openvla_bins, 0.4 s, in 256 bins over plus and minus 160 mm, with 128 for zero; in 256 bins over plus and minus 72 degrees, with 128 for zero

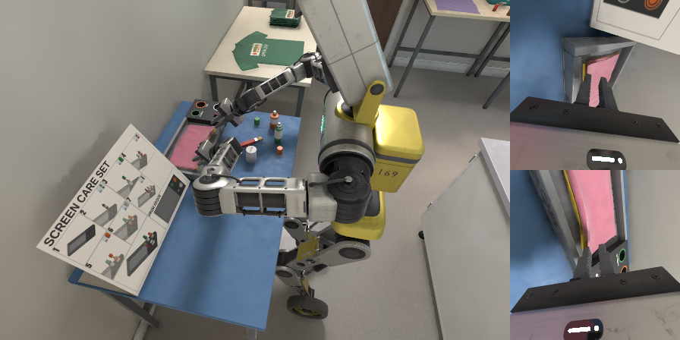R -171 -201 1186, -74 38 55, -65 -58 -48, 15. L -218 -35 1051, -68 17 71, -65 -59 -48, 16. Base. Camera 839, 0 -64 -77

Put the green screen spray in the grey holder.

149 110 98 127 130 126 47 149 110 99 127 130 127 51 128 128 128
